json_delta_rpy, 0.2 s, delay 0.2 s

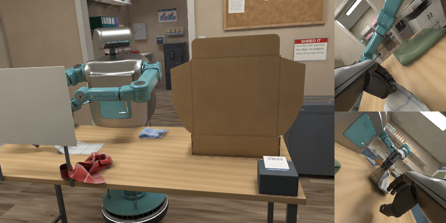R 534 -233 53, -8 52 -85, -13 84 53, 40, tips 15 19 125, 21 74 125, 4 75 126. L 451 -138 100, 1 -15 -99, -10 98 -15, 0, tips 15 -42 123, 21 -57 125, 4 -56 125. Base. Camera 1636 756 536, -93 -27 -27, -26 96 -7

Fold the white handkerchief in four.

{"left": {"position": {"x": 2.2, "y": -8.0, "z": -7.6}}}
